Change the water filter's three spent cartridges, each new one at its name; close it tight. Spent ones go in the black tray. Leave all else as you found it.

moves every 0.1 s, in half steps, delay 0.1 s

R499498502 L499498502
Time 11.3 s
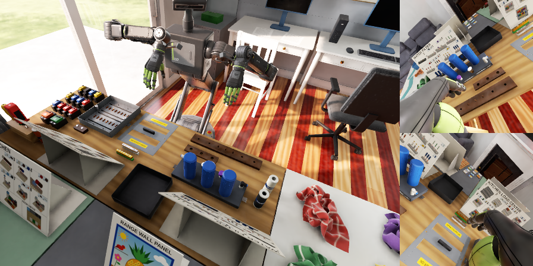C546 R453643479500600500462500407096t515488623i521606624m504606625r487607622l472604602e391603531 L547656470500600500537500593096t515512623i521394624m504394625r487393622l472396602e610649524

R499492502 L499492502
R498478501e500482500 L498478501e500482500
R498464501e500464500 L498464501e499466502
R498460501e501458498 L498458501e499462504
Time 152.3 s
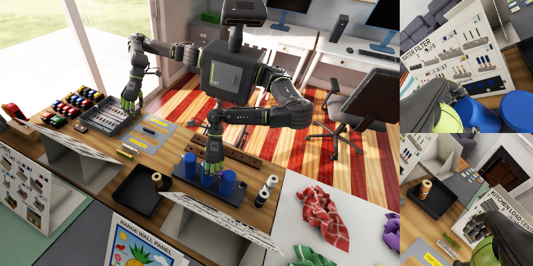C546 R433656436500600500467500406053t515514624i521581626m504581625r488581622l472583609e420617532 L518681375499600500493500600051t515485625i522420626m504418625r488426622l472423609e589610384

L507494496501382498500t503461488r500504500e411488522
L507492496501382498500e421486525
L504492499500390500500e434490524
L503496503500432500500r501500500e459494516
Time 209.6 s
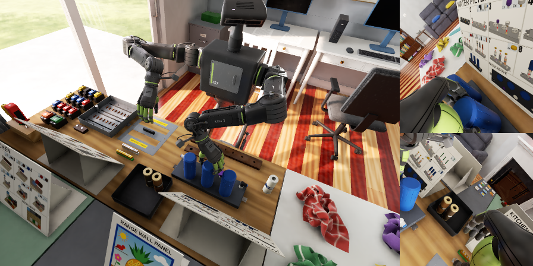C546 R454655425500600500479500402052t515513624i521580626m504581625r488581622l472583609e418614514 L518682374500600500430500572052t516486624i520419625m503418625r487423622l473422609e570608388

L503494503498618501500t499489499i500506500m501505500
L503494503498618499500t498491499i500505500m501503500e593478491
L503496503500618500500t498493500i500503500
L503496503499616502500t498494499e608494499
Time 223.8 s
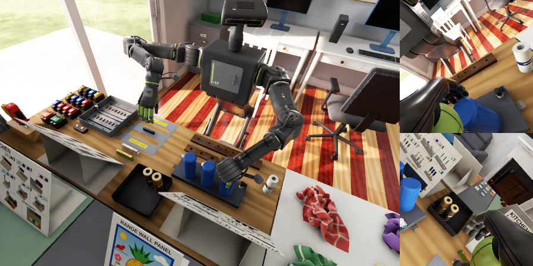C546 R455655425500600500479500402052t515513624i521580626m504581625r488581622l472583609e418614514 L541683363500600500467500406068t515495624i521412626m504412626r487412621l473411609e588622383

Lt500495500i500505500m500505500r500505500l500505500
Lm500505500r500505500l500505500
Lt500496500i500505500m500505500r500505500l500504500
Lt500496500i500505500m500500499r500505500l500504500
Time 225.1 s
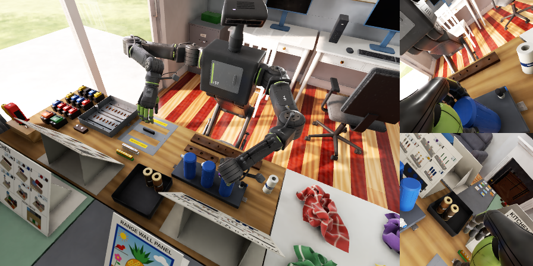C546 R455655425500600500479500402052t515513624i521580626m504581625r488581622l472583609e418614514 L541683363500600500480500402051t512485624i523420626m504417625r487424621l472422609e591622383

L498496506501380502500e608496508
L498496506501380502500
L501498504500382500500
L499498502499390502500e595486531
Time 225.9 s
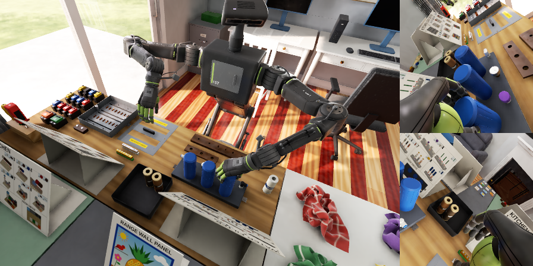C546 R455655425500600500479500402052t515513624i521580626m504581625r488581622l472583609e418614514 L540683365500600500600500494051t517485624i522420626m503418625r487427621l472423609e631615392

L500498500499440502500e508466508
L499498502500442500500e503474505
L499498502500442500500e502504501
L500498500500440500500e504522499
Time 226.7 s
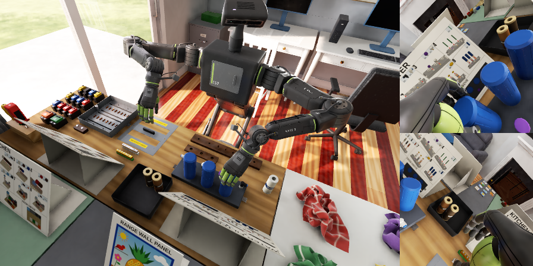C546 R455655425499600500479500402052t515513624i521580626m504581625r488581622l472583609e418614513 L540683365500600500570500571051t517484624i521419626m504418625r487427621l472423609e631614392

L501498496500400500500e423500469
L501498496500388500500
L503498497500382500500t500462489r500501500e391502473
L503498497500380500500
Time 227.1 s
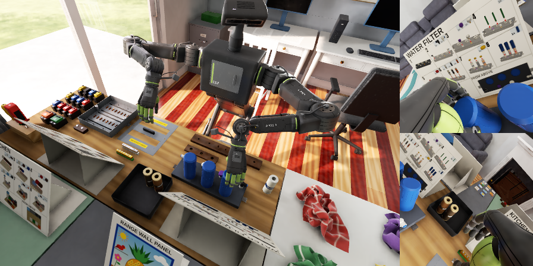C546 R455655425499600500479500402052t515513624i521580626m504581625r488581622l472583609e418614513 L539683364499600500503500600051t517485624i521420626m504418625r487427621l472423609e615615386

L505498497501380498500e397502489
L507498498502382499500e401474499
L506498500502382499500e411454508
L508498500500384500500e420458512
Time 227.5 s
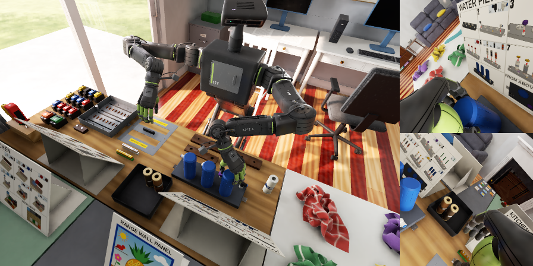C546 R454655425500600500479500402052t515513624i521580626m504581625r488581622l472583609e418614513 L539683363500600500424499565051t516485624i521420625m504418625r487427621l472423609e594614383

L506498502500422500500e452476510
L506498502500470500500
hold
hold
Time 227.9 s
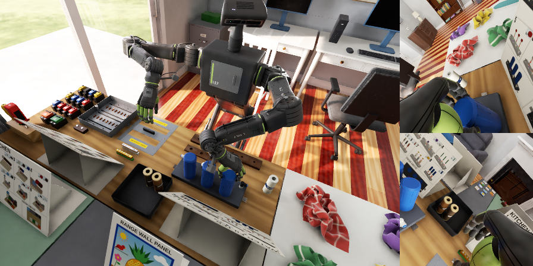C546 R454656425500600500479500402052t515513624i521580626m504581625r488581622l472583609e418614513 L540683363500600500401500512051t516485624i521420625m504418625r487427621l472423609e583608385

L504498501500500500500
hold
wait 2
Lt501463490i499521496m501513497r501500500
L503498503500504500500t500481497i499510499m500506499
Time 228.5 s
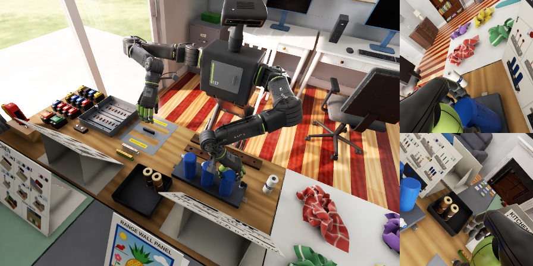C546 R454655425500600500479500402052t515513624i521580626m504581625r488581622l472583609e418614514 L540683363500600499401500511051t515485624i521420625m504418625r487427621l472423609e583608385

L503498503500506500500t500501500i500499500m500499500r500499500
L504498501502506501500t500502500i500498500m500498500r500498500l500497500
L502498501501506502500t499504500i500496500m500496500r499495500l500495500
L502498501499506502500t499511499i500490500m500490500r500486500l500488500
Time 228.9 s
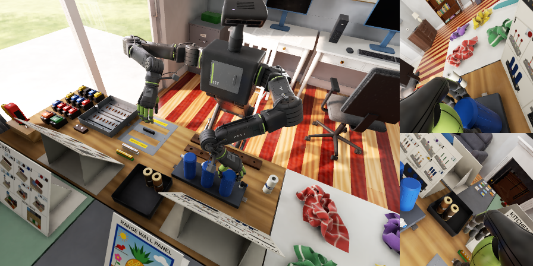C546 R455655425500600500479500402052t515513624i521580626m504581625r488581622l472583609e418614514 L540682363500600500401500514056t516489625i521418626m504417625r487425621l472422609e583608385

L501498502500514500500t499510499i500492500m500494500
L499500502500552500500t499504500i500498500m500499500
L499500502500594500500t500498500e537472501
L501498502500612500500l500499500
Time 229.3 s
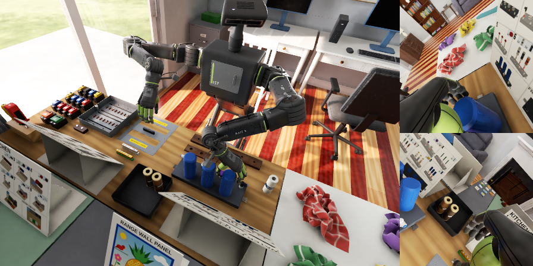C546 R455655425500600500479500402052t515513624i521580626m504581625r488581622l472583609e418614514 L539683363500600500409500541071t515497624i521411626m504411626r487412621l472411609e585607385

L501496504498616501500
L501498504498616501500t500499500e583480505
L501498504500616500500e601498508
L503498505500616500500
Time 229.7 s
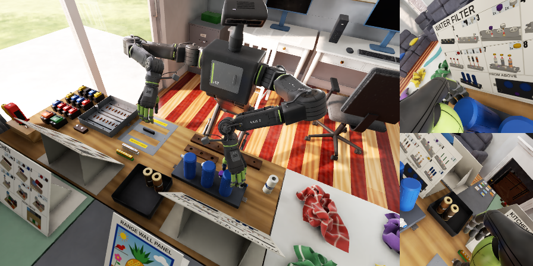C546 R455655425500600500479500402052t515513624i521580626m504581625r488581622l472583609e418614514 L539682364500600500475500597067t515494624i521413626m504412626r487412621l472411609e600601386

L503500503500614500500
L504498501499604502500
L504498501499594502500e572506525
L504498501499582502500
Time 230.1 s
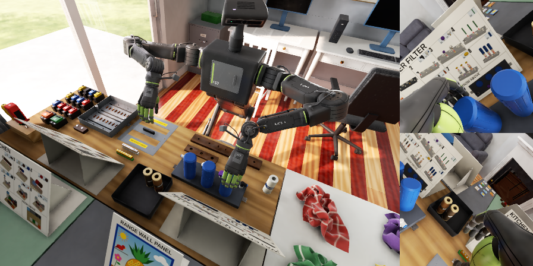C546 R455655425500600500479500402052t515513624i521580626m504581625r488581622l472583609e418614514 L540683365501600500554499584067t515494624i521413626m504412626r487412621l472411609e622604390

L502496501499564502500
L502496501499552502500e508484508
L502498501500550500500
L502496499500550500500e508514500
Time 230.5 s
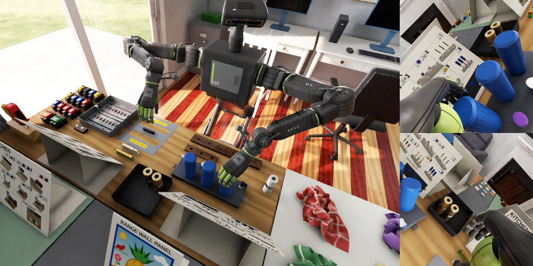C546 R455655425499600500479500402052t515513624i521580626m504581625r488581622l472583609e418614513 L540683365500600500589500545067t515494624i521413626m504412626r487412621l472411609e628601393

L502498499500552500500e521548497
L504500501500554500500e516564494
L504498501500556500500
L504498501499556502500
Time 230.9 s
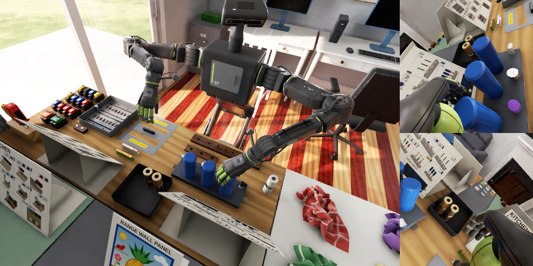C546 R455655425499600500479500402052t515513624i521580626m504581625r488581622l472583609e418614513 L540683365500600500599500512067t515494624i521413626m504412626r487412621l472411609e631610392

L501498502499566502500
L502498501498582499500
L502498501498594499500e435520472
L502498501498604499500
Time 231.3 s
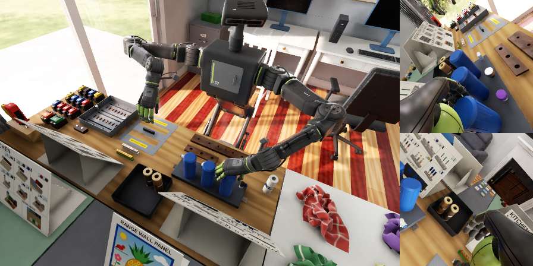C546 R455655425499600500479500402052t515513624i521580626m504581625r488581622l472583609e418614513 L541683365500600500591500458067t515494624i521413626m504412626r487412621l472411609e626618389

L502498501498612499500
L502498501500616500500e386510476
L501498498499616498500
L501498498497616497500e388498493
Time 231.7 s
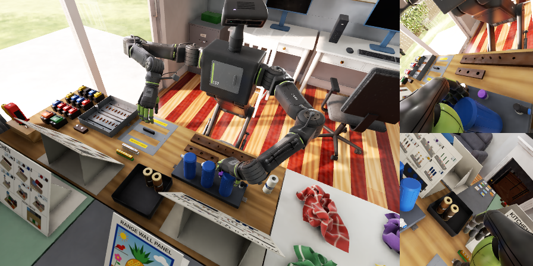C546 R455655425499600500479500402052t515513624i521580626m504581625r488581622l472583609e418614513 L541682364499600500519501402067t515494624i521413626m504412626r487412621l472411609e600621383

L500500500497606497500
L502498501499564498500
L502498499499522498500
hold
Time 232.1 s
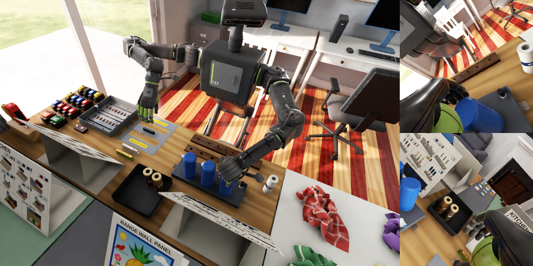C546 R454655425500600500479500402052t515513624i521580626m504581625r488581622l472583609e418614514 L540683364499600501469501405067t515494624i521413626m504412626r487412621l472411609e589621383

hold
hold
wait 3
Lt500494500i500504500m500505500r500505500l500503500
Ll500503500
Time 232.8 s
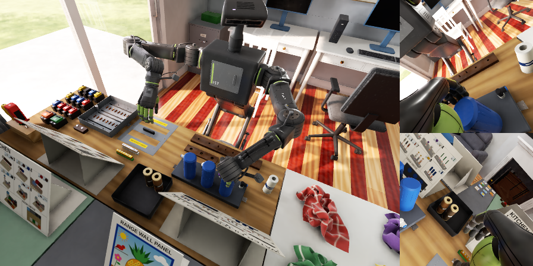C546 R455655425500600500479500402052t515513624i521580626m504581625r488581622l472583609e418614514 L540683364500600500469500405067t515494624i521413626m504412626r487412621l472411609e588621383

Li500504500m500505500r500505500l500502500
Lt500496500i500504500m500505500r500504500l500499499
Lt499500500i499500500m500501500r500505500l499498498
Lt500490499i499504499m500502499l499503498
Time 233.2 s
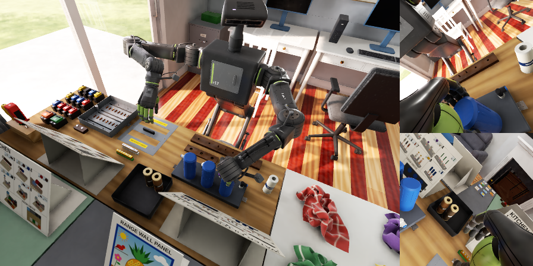C546 R455655425500600500479500402052t515513624i521580626m504581625r488581622l472583609e418614514 L540683364500600500469500405057t515489624i521417626m504418626r487418621l473418611e588621383

Lt501479498i499509499m500505499
Lt502471494i500514498m500508498
L501498502500488500500t502475496i500512499m500507499
Re501500498 L503498503500446500500t501477496i500513499m500509499r500503500l500502500e536496497
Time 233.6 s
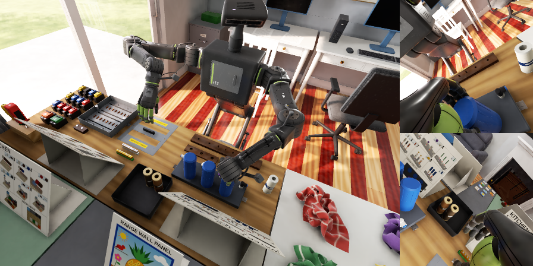C546 R455655425500600500479500402052t515513624i521580626m504581625r488581622l472583609e418614514 L540683364500600500469500405053t515486624i521419625m504418625r487422621l472421609e588621383

L505498503499404502500t501482497i499511499m500508499
L505498505499386502500t500485498i499509499m500506499e602500504
L505498503500382500500t501489499i500507500m500505499
L503498503502382501500t501491499i500505499e610494521
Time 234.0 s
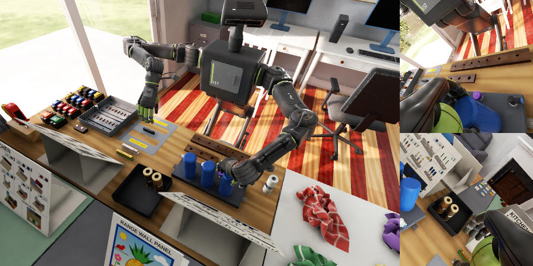C546 R455655425500600500479500402052t515513624i521580626m504581625r488581622l472583609e418614514 L541683364500600499529499404053t515486624i521419625m504418625r487424621l472422609e603620383

L501498502499384502500t503492500i500505500m500504500
L499498502499392502500t503493500m500505500e587482529
L500498500499400502500m500506499
L500498500499414502500t501491499i499507500e546470522
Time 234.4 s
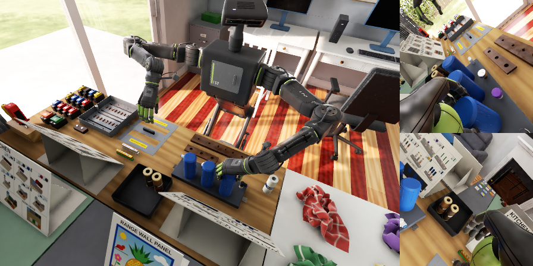C546 R455655425500600500479500402052t515513624i521580626m504581625r488581622l472583609e418614514 L540682365501600500591499459054t515486624i521418625m504418626r487424621l472422609e624618388

L500498500499432502500t500490499e526460517
L502498501499442502500t500489499
L502498501498444499500
L500500500500446500500i500507499e501476504
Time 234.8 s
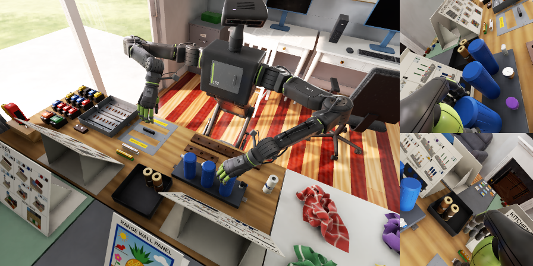C546 R455655425500600500479500402052t515513624i521580626m504581625r488581622l472583609e418614513 L540682365500600500599500513054t516487625i521418626m504418625r487424621l472422609e631610393

L500500500500446500500e504502501
L502500501500444500500e506522500
L502500501500442500500e503538495
L502498499500438500500e496544491
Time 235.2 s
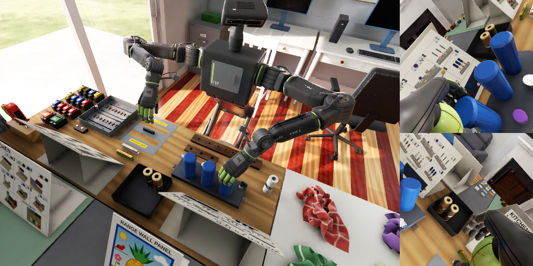C546 R455655425500600500479500402052t515513624i521580626m504581625r488581622l472583609e418614513 L540682365500600500586500551053t516486625i521418625m504418625r487424621l472422609e632609393

L501500496500420500500e474548483
L501500498498400499500
L501498498498388499500
L501498496500384500500t499490499i499506500e397502467
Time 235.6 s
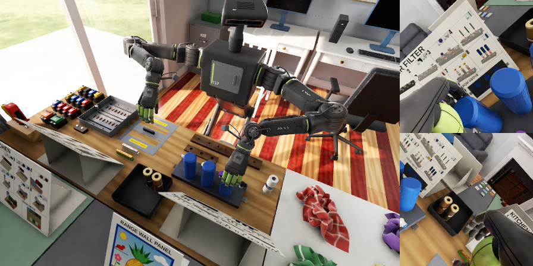C546 R455655425499600500479500402052t515513624i521580626m504581625r488581622l472583609e418614513 L539682365500600500542500591053t516487625i522419625m504419625r487424621l472422609e626618389

L501498496500382500500m501504500e389494473
L503498497500382500500i499504500
L504500499500382500500e395480491
L504500499501382498500e394444501
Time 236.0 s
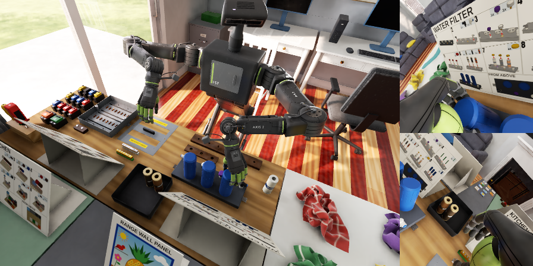C546 R455655425500600500479500402052t515513624i521580626m504581625r488581622l472583609e418614513 L539682364499600500457500590054t514488624i521420625m504420626r487424621l472422609e604619383

L504498499501382498500e402440509
L504498499502386501500e422460513
L504498499502426501500t503489499m500503499
L502498499500472500500
